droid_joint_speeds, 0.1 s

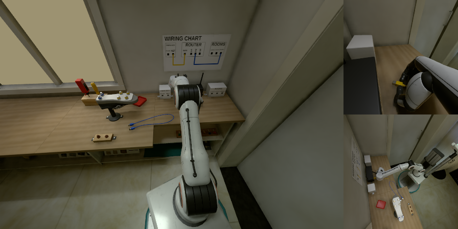R joints 20 49 67 -74 94 128, 649 -413 778, 21 -41 -89, -87 -48 1, 2, tips 25 49 154, 26 83 157, 9 61 105, -14 57 94, -30 55 85. Torso joints 355. Base. Camera 16 121 1424, 64 -30 -71, -42 -91 0

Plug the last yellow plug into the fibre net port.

[0.00, 0.00, 0.00, 0.00, 0.00, 0.00, 0.99, 0.000, 0.000, 0.000, 0.006, -0.015, -0.013, 0.000, 0.000, 0.000, -0.005, 0.005, -0.010, 0.000, 0.000, 0.000, 0.000, 0.000, 0.000, 0.00]
